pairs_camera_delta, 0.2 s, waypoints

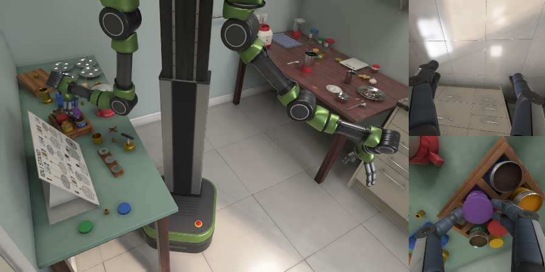R -711 -138 1498, -7 75 66, -5 66 -75, 43, tips 0 -30 144, 12 31 146, -12 29 146. L 683 160 1230, 7 79 61, -37 -54 75, 126, tips 0 75 145, 12 -74 147, -12 -74 147. Base. Camera 1012, 6 -75 -66

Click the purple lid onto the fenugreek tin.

R: position x=+0 y=+3 z=+2 rotation rx=+0.0 ry=+0.0 rz=+0.1 grip=-15 thumb thumb_x=+0 thumb_y=+26 thumb_z=-9 index index_x=+0 index_y=-23 index_z=-7 middle middle_x=+0 middle_y=-21 middle_z=-6 | L: position x=+0 y=+0 z=+0 rotation rx=+0.1 ry=+0.0 rz=+0.0 | base forward=+0 left=+0 turn_left=+0.0
